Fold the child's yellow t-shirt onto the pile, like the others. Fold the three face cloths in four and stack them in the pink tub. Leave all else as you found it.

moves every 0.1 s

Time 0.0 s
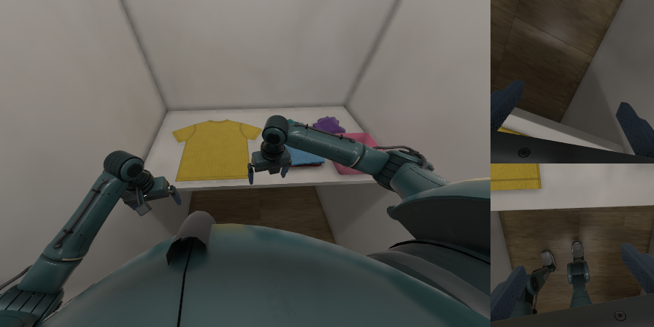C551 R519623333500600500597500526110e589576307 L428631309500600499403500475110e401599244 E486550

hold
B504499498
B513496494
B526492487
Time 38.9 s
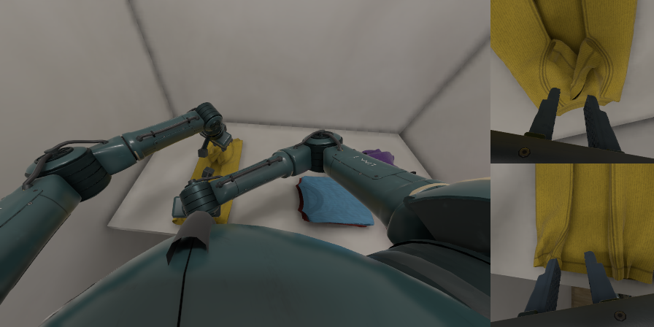C551 R462621301470591529595526515030e545571319 L473617368501592539416480550030e422560292 E486550

R503496500500498498500
hold
hold
hold
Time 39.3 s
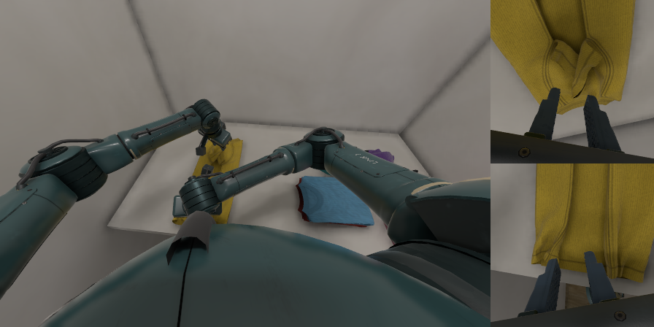C551 R463620301471592528595524517030e545570319 L473616367503593538416481551030e421560292 E486550

R500500500 B499495499
B497488498
B495480497
B494474497
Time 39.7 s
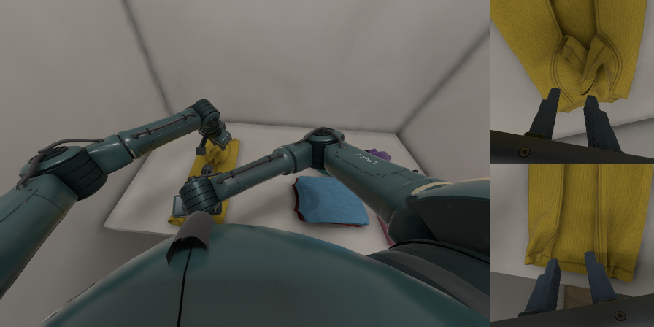C551 R463620301472592528595524517030e546570319 L473616367503593538416481551030e421560292 E486550

B493470496
B493469496
B494471496
B495476497
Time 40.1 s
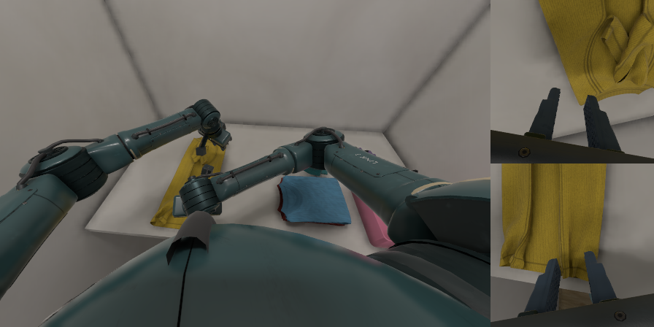C551 R462620301471592528595525517030e545570319 L473616367502593538416481551030e421560292 E486550

B496483498
B498491499
hold
hold
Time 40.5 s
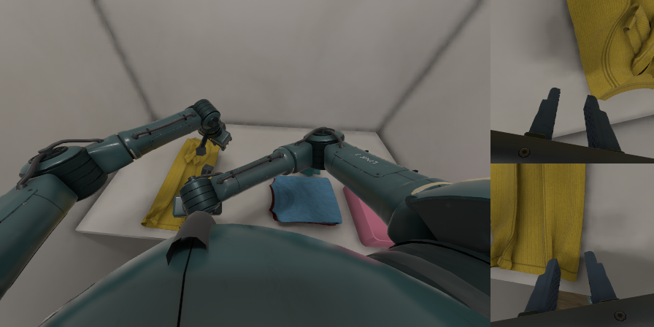C551 R462620301471592528595525517030e545570319 L473616368502593538416481551030e421560292 E486550

hold
hold
hold
hold
Le502510497
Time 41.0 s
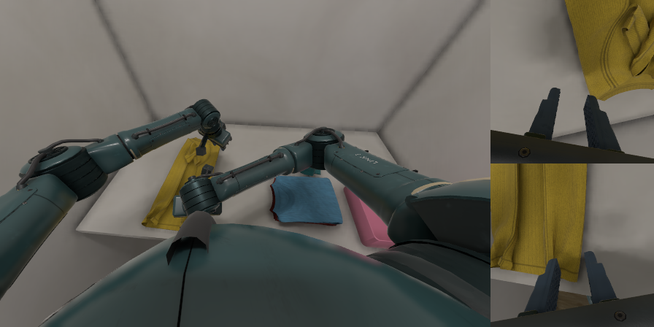C551 R463620301471592528595525517030e545570319 L473616367502593538416481551030e421560292 E486550

Le505519495
Le507522494
Le508522494
Le509521493
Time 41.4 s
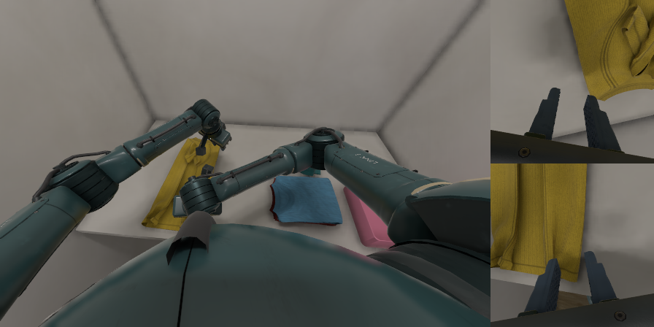C551 R463620301471592528595525517030e545571319 L473616367503593538416481551030e423568289 E486550

Le510518494
hold
hold
hold
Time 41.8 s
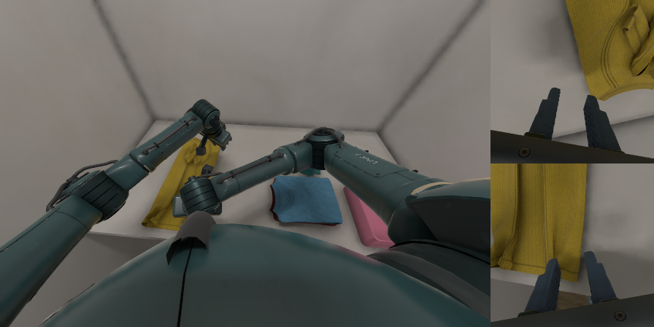C551 R463620301471592528595525517030e545570319 L473616367503593538416481551030e426573288 E486550

R500500498500494498500 L484500490499503501500
R500500497501489496503 L467500479497507502503
R499500496501487495500 L460501474496509503500
R499501496501486495504 L462500475496509503500
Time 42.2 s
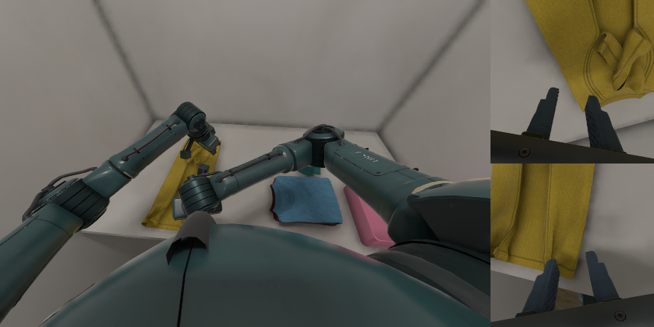C551 R463620300472593526594520529033e545569320 L462616360503594535421481558033e415575283 E486550

R500501496501486495500 L464500475495508503500
R499501497501486495500 L465500475495508503503
R499501497501486495500 L467501475496508503500
R499501497501486495503 L469501476496509503500
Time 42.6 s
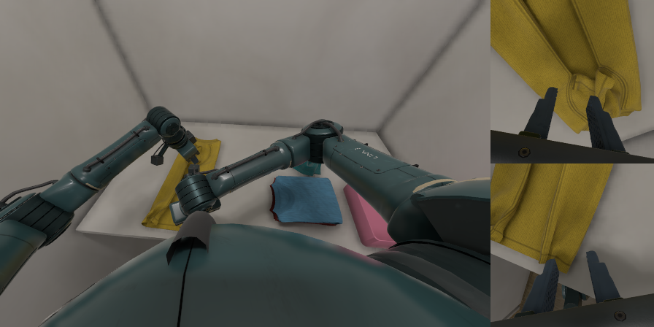C551 R462621298474594521587513549034e543566321 L448616350503596529430482569036e401575275 E486550

R499500497501487494500e493490503 L471501476496509503500
R499500498501487494500 L473500476496508502503
R499501498501486495500 L476500476495508502500
R499501498500486495503 L479500476495508503500
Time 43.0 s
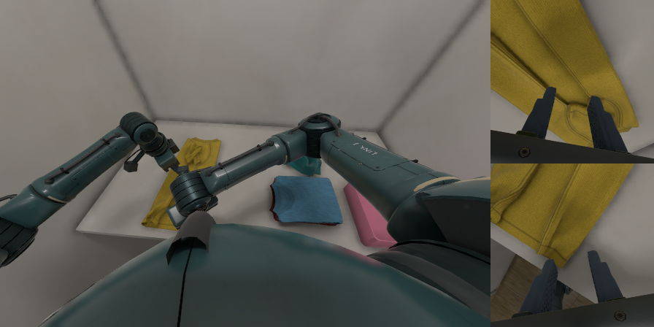C551 R462621297478596518576505565037e541562322 L436616339503597523440484578039e391573267 E486550

R499501498500487495500 L483501477496508503500
R498501499501487495500 L485501477496509503500
R498501500501487497500 L488501477496510503500
R498502500500488499500 L490501478496511502500
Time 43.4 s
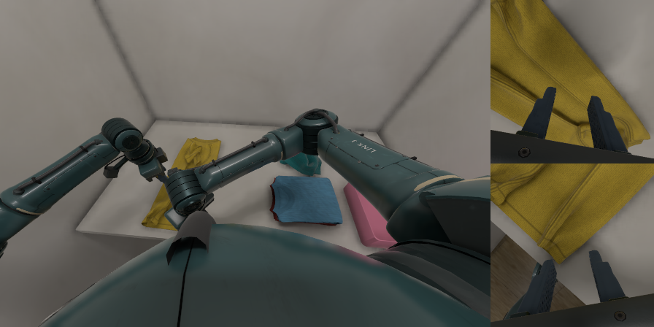C551 R461621297481597515562500579040e538560322 L430616329501599517451486586039e385572260 E486550

R498502500500488499500 L491503478497511501500
R497502500500489499500e500494502 L491504478497511501500
R496502500500489499500 L492505478496512501500
R496502500499489500500 L493505480496511501500
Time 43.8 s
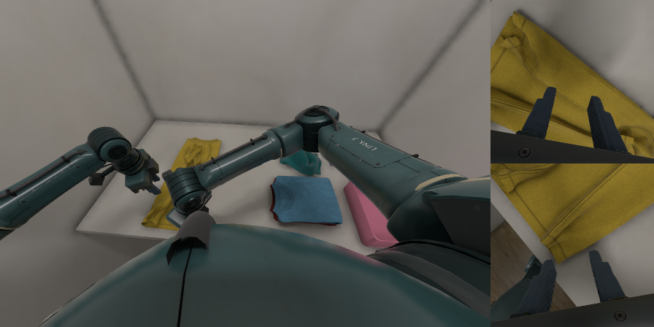C551 R460622297480597511547499588040e538558323 L426618320502599512467490594039e380570253 E486550

R497502500499493500500 L495504488498507501500
R499501500 L498501495
L500500499
hold
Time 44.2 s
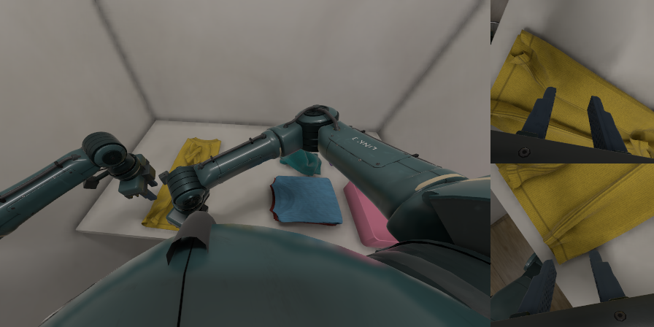C551 R459623297480597509542500591040e538558323 L425619316502599510473491596039e379570251 E486550

hold
B499495500
B497487499
B496480499
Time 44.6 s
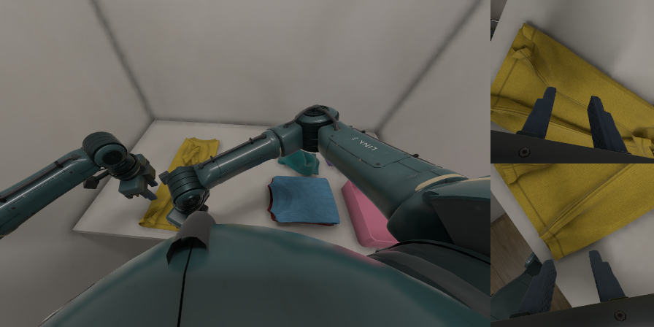C551 R459623297480597509542500591040e537558323 L425619317502599510473491596039e378570251 E486550

B496479499
B497483499
B498492499
hold
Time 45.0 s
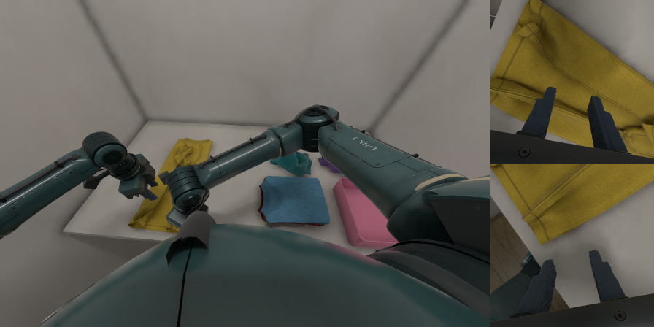C551 R459623297479597509542500591040e538558323 L425619316502599510473491596039e379570251 E486550

hold
hold
hold
hold
hold
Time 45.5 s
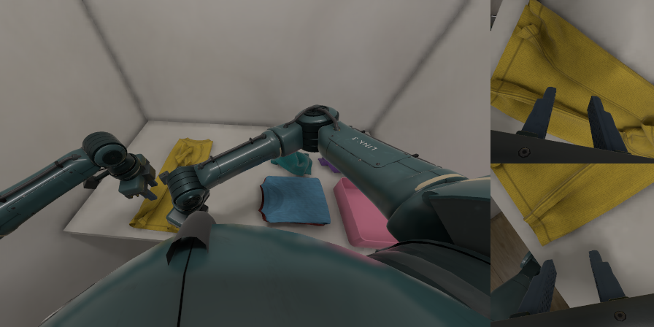C551 R459623297479597509542500591040e538558323 L425619317502599510473491596039e379570251 E486550

R495501500500497500500 L496503494499503500500
R491502500500493501500 L491505489498506501500
R488503500500492501500 L489506486498508501500
R488503500500492501500 L490506486498508501500
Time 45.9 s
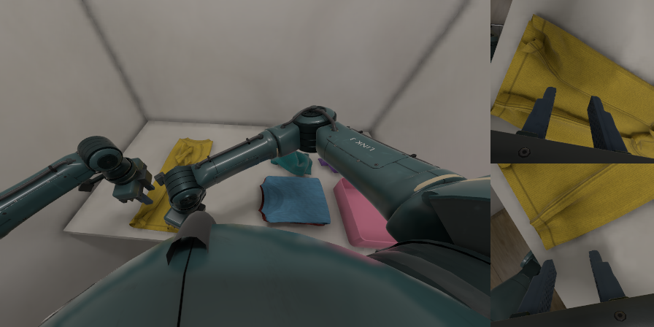C551 R456624297478597508535500594040e536558322 L422620313502600508480493598039e377569248 E486550

R489503499500492501500 L490506486498508501500
R489503500501492501500 L489506486498508501500
R489502500501492501500 L489506486498508501500
R489502500500492501500 L489507486497508501500
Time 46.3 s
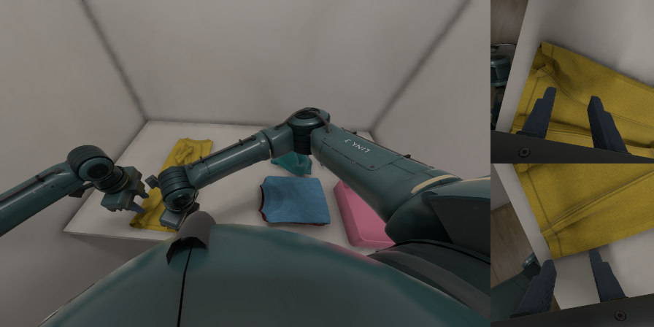C551 R451625296476597506523500597040e533559321 L417623307501600505492495600039e374567242 E486550

R489503500500492501500 L489506486497507501500
R489503500500492501500 L490506487498507501500
R489503500500492501500 L489506486498508501500
R490502499500493501500 L490506487498507500500
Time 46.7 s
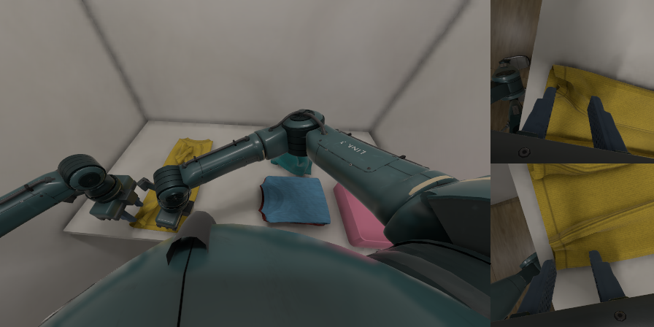C551 R447626296474597502511501599040e530559320 L413626301500600501503499600039e372565237 E486550

R494501499501496500500 L494503492499504500500
hold
R500500501500500500500 L500500500
R500500501
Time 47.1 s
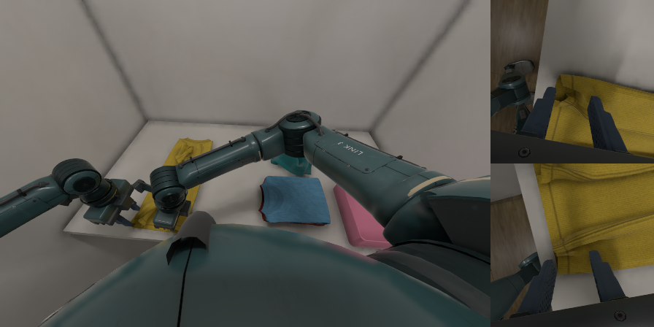C551 R445626296474597502508500600040e529559320 L411626299500600500507500600039e371564235 E486550

hold
R500501500 L500501501
R500505500 L500505502
R501509501 L500510503
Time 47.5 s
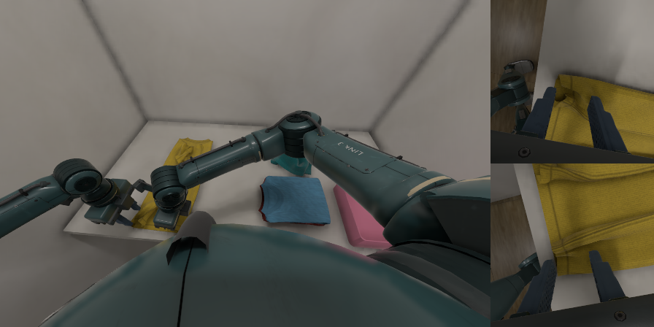C551 R445627296474597502508500600040e529560319 L411627299500600500507500600039e372565236 E486550

R501511501 L500512504
R501511502 L500512504
R500509502 L500510503
R500508501 L500508502
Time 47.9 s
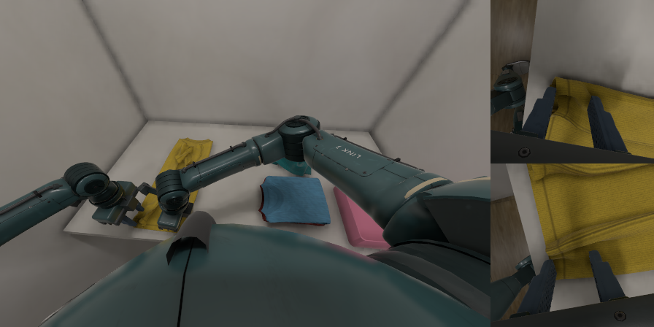C551 R445631297474597502508500600040e529562319 L411632300500600500507500600039e373567237 E486550

R500507500 L499507501
R500506500 L499506500
R500505500 L500505500
R500505500 L501505500
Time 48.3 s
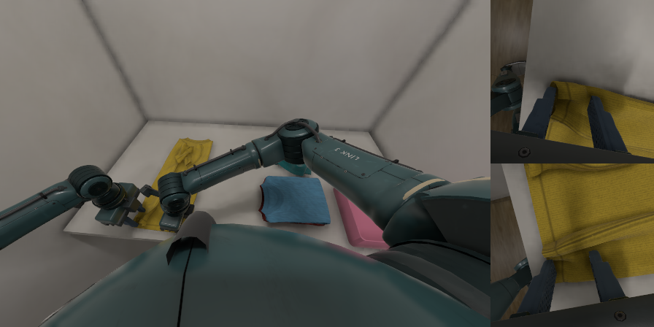C551 R445634297474597502508500600040e529564318 L411635301500600500507500600039e373568237 E486550

R500504500e499498500 L500505500
R500503500 L500504500
hold
hold
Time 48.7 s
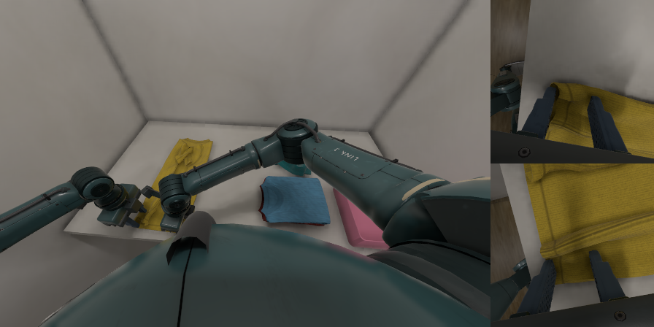C551 R445635297474597502508500600040e529563318 L411636301500600501507499600039e373569237 E486550

R500502501500500500495 L500502501499500500495
R501502502500500500490 L500502502499500500490
R501502503 L500502503
R500502503500500500494 L500502502500500500495
